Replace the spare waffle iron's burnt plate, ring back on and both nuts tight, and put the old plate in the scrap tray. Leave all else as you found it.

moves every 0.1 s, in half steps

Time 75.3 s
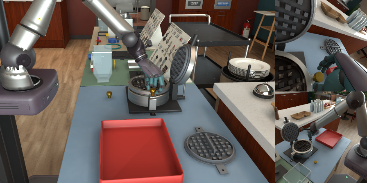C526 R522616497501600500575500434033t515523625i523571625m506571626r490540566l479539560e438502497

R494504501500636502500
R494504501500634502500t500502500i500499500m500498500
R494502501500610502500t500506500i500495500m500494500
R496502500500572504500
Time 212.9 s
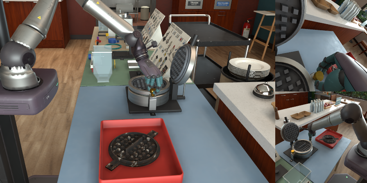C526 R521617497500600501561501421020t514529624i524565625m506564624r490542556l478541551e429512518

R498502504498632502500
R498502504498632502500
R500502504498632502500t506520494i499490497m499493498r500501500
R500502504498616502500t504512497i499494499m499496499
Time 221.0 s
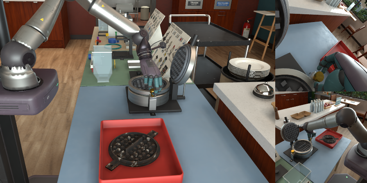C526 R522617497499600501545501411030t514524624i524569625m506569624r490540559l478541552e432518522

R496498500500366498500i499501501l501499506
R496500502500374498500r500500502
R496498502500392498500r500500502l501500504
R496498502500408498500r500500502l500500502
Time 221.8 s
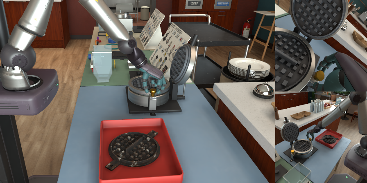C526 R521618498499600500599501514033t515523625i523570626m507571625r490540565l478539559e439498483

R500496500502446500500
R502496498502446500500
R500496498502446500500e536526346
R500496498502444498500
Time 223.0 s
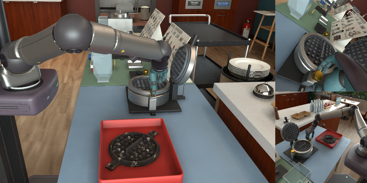C526 R522617497500600500493500600033t515523625i523570626m507571625r490540566l478539559e462538413

R496502502502366500500
R496502502500366500500t500502500i500498500m500498500
R496502504500390502500t500506500i500493500m500495500
R496500504498430502500m500495500
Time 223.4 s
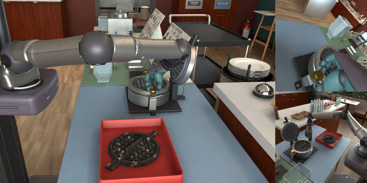C526 R522617497500600502428499569027t515526625i524568626m507568626r490540566l478539559e475551425

R496500502498466502500t500506500i500499499m500495500
R496500498498486500500t500505500m500494500
Rt500502499i500495499m500499499
R498500500t500508497i500491499m500496498r500500499l501500499
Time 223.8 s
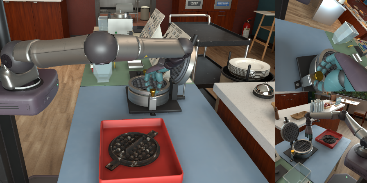C526 R522617498500600501421499562023t515528625i524566626m506565626r490540566l478539559e477552430

Rt501515495i499489498m499493497r500500497l501500497
Rt502520493i498488497m499490496
R498498498500520500500r500500497
R498498498500550500500r500500497l501500498
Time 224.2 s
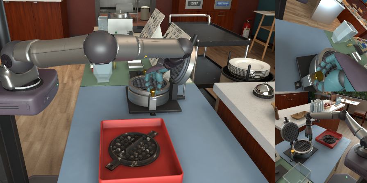C526 R522617498500600500425499567020t515530624i524565626m506564625r490540562l479539556e477552429

R498498498500576500500l501500498
R498498498500590500500t502519494r500500497l500500498e451468428
R498498498500594500500r500501497l500500498
R498498498500594500500
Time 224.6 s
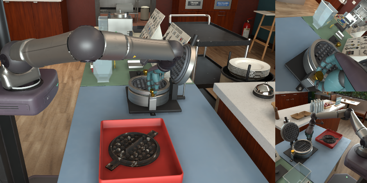C526 R522617497499600500469500595020t515530624i524564626m506564625r490540559l479540554e470546418

R498498498500592500500i498488496r500501498l500501498
R498498498500592500500
R498498500500590498500
R498498500500590498500m500492497r500501499l500501499
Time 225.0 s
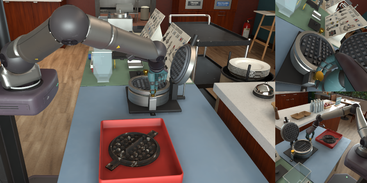C526 R522617497499600500518500598020t514530624i524564626m506564625r490541557l478541552e460533414

R498500500500590500500
R498500500500592500500
R500500500500578500500t506519494r500501499
R500498498500556498500
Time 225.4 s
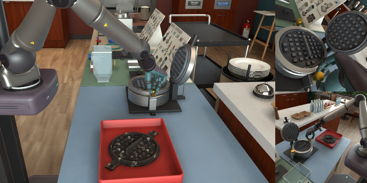C526 R521617498499600500565501576019t510530624i524563625m506565625r490542556l478541551e453512428

R500498498500538498500t510519494i498490497r499501499
R498500498500484500500
hold
Rt511520494
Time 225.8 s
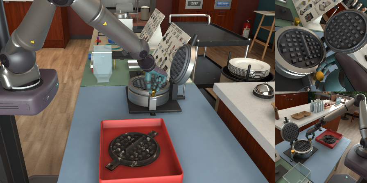C526 R521617497499600500567500574019t513530624i525563625m506564625r490543556l478541551e452511430

R498500500
hold
Rt504510498i499494499m500496499
R498498500500500498500t499500500i500501500m500500501
Rt500498500i500502500m500502500
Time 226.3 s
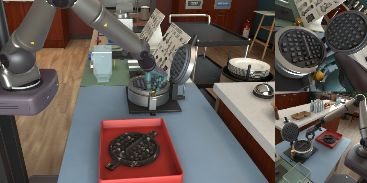C526 R521617497499600500566500575021t513528624i525564626m506565625r489543556l478541551e453512428

R498496500t500496500i500504500m500504500
R498498500498476500500t501494500i500507500m500507500r500499502l500500502
R498498500498432500500t502495500i499506500r501497503l500499504
R502498498500394500500m500503500r500498506l500499503
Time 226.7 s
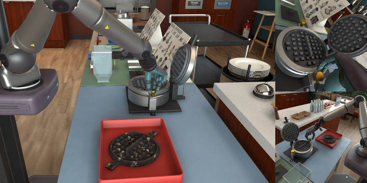C526 R521617498499600499554501584033t514523624i525571626m506571626r490541558l478541553e455517423

R504496496502374500500t501499500i499501500r500499504l501498505
R502494496502368500500l501500503
R498496498502366500500r500500502l501500502
R498498500502366502500t501505500i500494500m500495500r500500504l501499503
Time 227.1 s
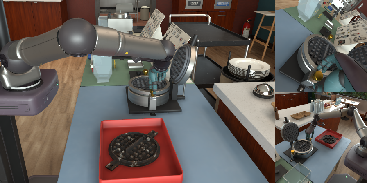C526 R522617497501600499479501598035t514522624i524572626m506572625r490540562l478540557e466543415

R498500502500366502500r500500504
R498500502500390502500i500494500m501495500
R496498502500434502500t500504501i500499500m501495500
Rt500503500m500495500
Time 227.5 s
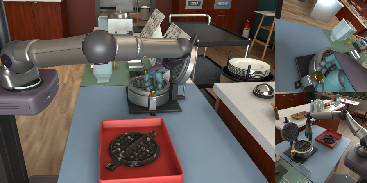C526 R522617498500600500423500564025t515527624i524567626m507566626r490540566l479539560e477552429

Rt500504500m500497500
R498500498498498500500t500504499i500495499m500497499l500500499
Rt501512497i499491498m500494497r500501498l500500498
Rt502519494i499489497m499490496r500500497l501500497
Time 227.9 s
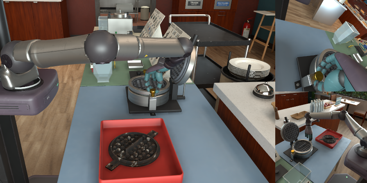C526 R522617498500600500421500561021t515529625i524565626m506564626r490540565l479539559e477552430

R498498498t502520494i498490497m499490496r500500497
R498498498500516500500t501513496i499493498m500493497r500500497l501501497
R498498498500544500500r500500497
R498498498500570500500t502514496r500500497l500500498
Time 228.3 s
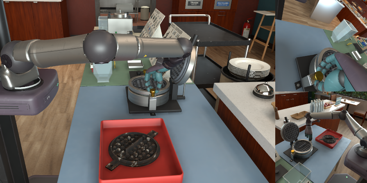C526 R522617498500600499427500569020t514529624i524564625m506564625r490540562l479539556e476551428

R498498498500582498500t503516495i498492498m499491497r500500497l500500498e456472432
R500498500502586498500t506518495i498491498m499489496l500500498
R498498498502588500500t508519494i498491497m499489495r500501497l500501498
R498496498502578500500t510519494i498490497m500491496l500501498
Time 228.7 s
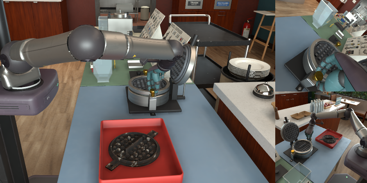C526 R522617498500600499463501593019t509530624i524564626m506563625r490540559l479539553e468545417

R498498500500478500500t512518494
hold
Rt514518495m500490496r500501499l500501499
hold
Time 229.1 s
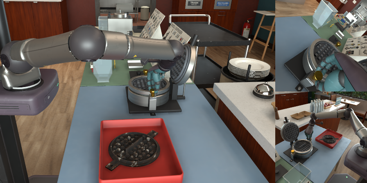C526 R522617498500600499463501593019t513530624i525565626m506562625r490541557l478540552e470546419

hold
R494498499500488500500t505512497i498493498m500496498
R494496499500478500500t501502500i500499500m500499500
R496496498500480500500t500498500i500502500m500502500
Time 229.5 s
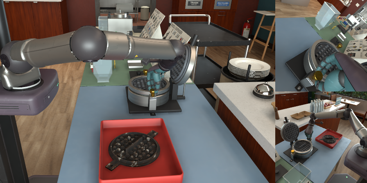C526 R522617498500600499456501590020t513529624i524565626m506562625r490542556l478541551e471547420

R496496498t500496500i500504500m500504500
Rt500493500i500508500m500509500r500499502l500499501
Rt501492500m500510500l501498503
Rt502495500r500499506l501498505
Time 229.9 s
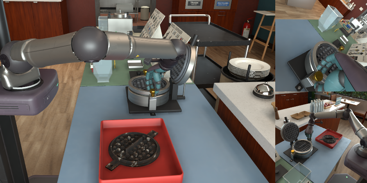C526 R522617498500600499452501588035t513522624i524573626m506571625r490541558l478540552e471547421

Ri499501499m500503500r500499504
hold
Rt501504500i499496500m500499500r500500504l500500504
Rt501511498i500494499m500496499r500500503l500500502
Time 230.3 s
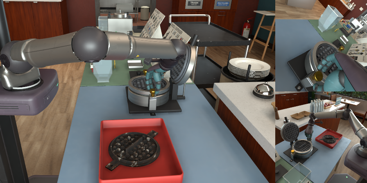C526 R522617498500600499452501588038t515521624i523573625m506574625r490540563l479539557e472547421

R498500498t500504500i500499500m500498500r500500503l500500503
R498502498t500498500i500501500
Rt500495501m500500501
R498500498
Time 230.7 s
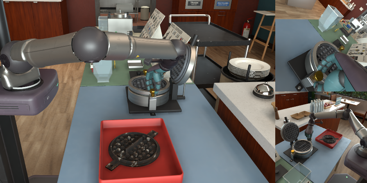C526 R522617498500600499452501588033t515524624i523571625m506572625r490540566l479539560e472548421

Rt500504500i500496500m500495500
Rt500505500m500495500
Rt500505500i500495500m500495500
Rt500504500i500496500m500495500
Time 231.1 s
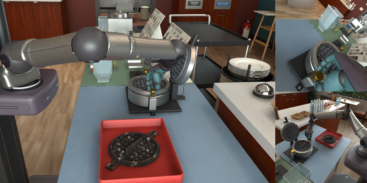C526 R522617497500600499452501588025t515527624i523567625m506567625r490540566l479539560e472548421

Rt500504500i500495500m500495500
Rt500502499i500499499m500498499
Rt501510497i499496498m500495497r500501498l500500498
Rt501517494i499492497m500492496r500500497l501500497
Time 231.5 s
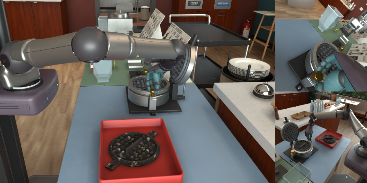C526 R522617498500600499452501588023t515528624i524566625m506566626r490540566l479539560e472548421

Rt501519494i499491497m499491496
Ri499491498r500500497l501501497
Rt501517495r500500497
Rl500500498
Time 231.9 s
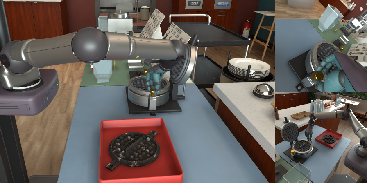C526 R522617497500600499452501588021t515530624i524566625m505565625r491540561l479540555e472548421

Ri498490497r499500497l500500498
hold
Rr500501497l500501498
hold
hold
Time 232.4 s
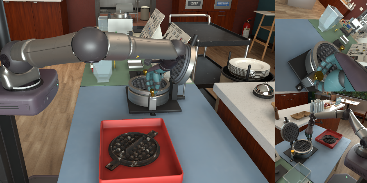C526 R522617497500600499452501588021t515530624i523565625m505565625r490541557l479541552e472548421

Rr499501499l500501498
hold
R500496498
Rm501492497r500502499
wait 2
R498496498500522500500
R498496498500542500500
